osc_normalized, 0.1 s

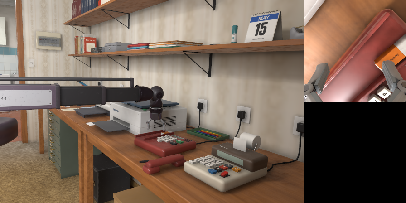R 682 505 64, -1 18 -98, 100 6 0, 70. Camera 886 -698 392, -18 97 -15, 98 19 3

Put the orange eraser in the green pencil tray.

[0.012, 0.007, -0.005, -0.041, 0.000, 0.100, -1.00]
